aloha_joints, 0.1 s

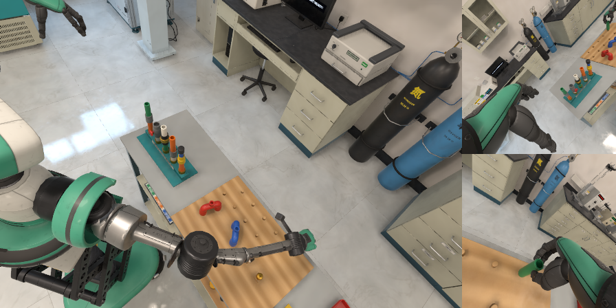R joints 90 99 -114 45 120 -36 -17, 233 -862 107, 0 0 -100, 68 -74 0, 18, tips 15 32 124, 24 66 125, 6 63 125, -10 40 63, -21 39 56. L joints 103 23 -33 71 80 -114 -3, 481 132 565, 0 0 -100, -62 78 0, 96, tips 15 12 123, 21 -106 124, 4 -106 125, -13 -107 122, -28 -104 102. Torso joints 331. Base. Camera -155 -541 1111, 57 4 -82, 27 -95 15
[1.798, 0.407, -0.575, 1.247, 1.400, -1.986, -0.060, 1.00, 0.015, 0.012, 0.123, 0.021, -0.106, 0.124, 0.004, -0.106, 0.125, -0.013, -0.107, 0.122, -0.028, -0.104, 0.102, 1.573, 1.730, -1.982, 0.783, 2.092, -0.627, -0.289, 0.18, 0.015, 0.032, 0.124, 0.024, 0.066, 0.125, 0.006, 0.063, 0.125, -0.010, 0.040, 0.063, -0.021, 0.039, 0.056, 0.331, 0.000, 0.000, 0.000]

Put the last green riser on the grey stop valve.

[1.798, 0.407, -0.575, 1.246, 1.399, -1.986, -0.061, 1.00, 0.015, 0.012, 0.123, 0.021, -0.106, 0.124, 0.004, -0.106, 0.125, -0.013, -0.107, 0.122, -0.028, -0.104, 0.102, 1.524, 1.787, -1.762, 0.889, 1.858, -0.729, -0.141, 0.03, 0.016, 0.042, 0.121, 0.023, 0.060, 0.123, 0.005, 0.056, 0.123, -0.010, 0.040, 0.061, -0.020, 0.040, 0.054, 0.331, 0.000, 0.000, 0.000]
